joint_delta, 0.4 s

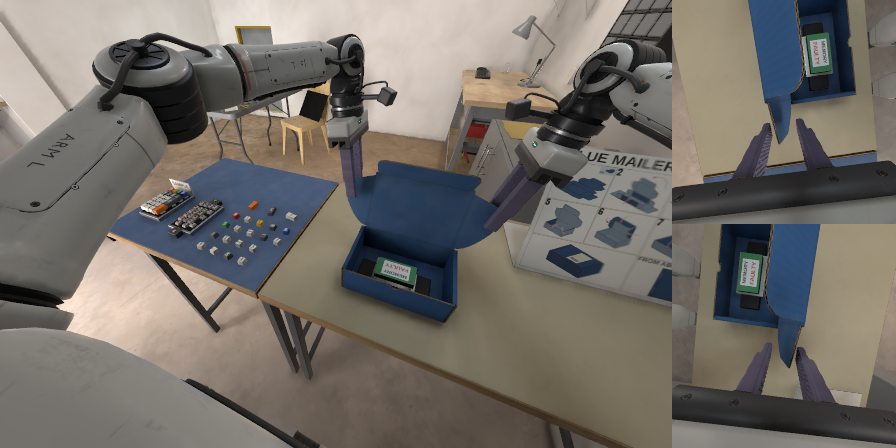R joints 98 14 -85 44 -80 99 -59, 603 -125 168, -5 16 -99, 100 2 -5, 40. L joints 109 21 -110 50 -59 89 -62, 599 177 169, -4 -16 -99, -100 -2 5, 40. Torso joints 317. Base. Camera 147 33 472, 68 29 -67, 40 -92 0

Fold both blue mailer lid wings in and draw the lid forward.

R500500500500500500500460 L500501500501500500500460 B500500500
